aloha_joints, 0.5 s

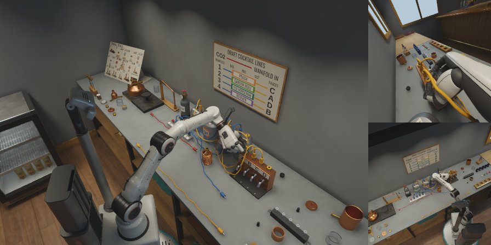R joints -35 44 59 -93 109 133, 777 202 991, 72 -24 -65, -31 -95 0, 3, tips 24 49 155, 26 82 158, 9 64 89, -14 61 79, -32 59 72. Torso joints 386. Base. Camera 251 -774 2029, 13 78 -61, 98 -21 -6
[-0.611, 0.771, 1.028, -1.621, 1.908, 2.319, 0.02, 0.024, 0.049, 0.155, 0.026, 0.082, 0.158, 0.009, 0.064, 0.089, -0.014, 0.061, 0.079, -0.032, 0.059, 0.072, 0.386, 0.000, 0.000, 0.000]

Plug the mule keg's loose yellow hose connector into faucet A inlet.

[-0.610, 0.772, 1.032, -1.620, 1.903, 2.324, 0.00, 0.027, 0.074, 0.142, 0.030, 0.058, 0.142, 0.009, 0.064, 0.088, -0.014, 0.061, 0.078, -0.031, 0.059, 0.072, 0.386, 0.000, 0.000, 0.000]
